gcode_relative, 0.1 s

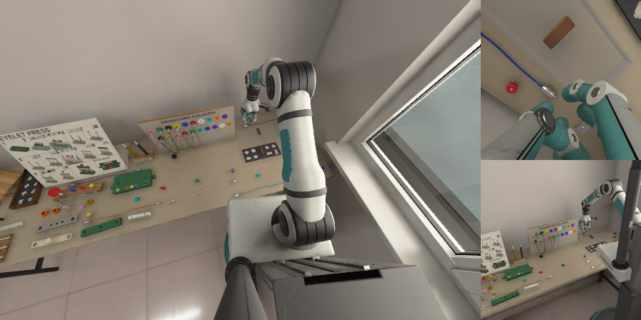R 684 67 108, -6 3 -100, -5 100 3, 38, tips 0 28 100, 15 -5 147, 16 22 147, -16 22 146, -16 -5 147. Base. Camera 9 182 837, 48 -4 -88, -8 -100 0

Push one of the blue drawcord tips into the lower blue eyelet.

G91 G1 X6.2 Y6.3 Z-4.6 A-1.2 B-0.1 C2.3 S38.0
